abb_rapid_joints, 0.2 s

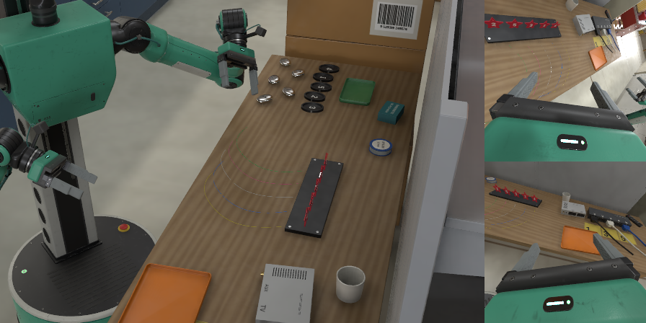R joints 32 26 -9 125 -127 78 -22, 604 -165 1073, 69 60 -41, 73 -60 34, 110. L joints 13 56 26 132 -99 92 46, 476 387 1104, 66 -37 -65, 1 -87 50, 110. Torso joints 599. Camera 1825 -596 2005, -66 48 -57, 59 80 0
T_ROB_R: MoveAbsJ [32.0,26.4,-9.4,125.3,-126.9,78.4,-22.5], vmax, fine, tool0;
T_ROB_R: g_MoveTo 110.0;
T_ROB_L: MoveAbsJ [13.4,56.0,25.8,132.3,-98.8,92.1,45.9], vmax, fine, tool0;
T_ROB_L: g_MoveTo 110.0;
Set_torso [599.1];

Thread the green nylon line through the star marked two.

T_ROB_L: MoveAbsJ [20.0,57.3,14.5,130.0,-102.2,93.0,51.4], vmax, fine, tool0;
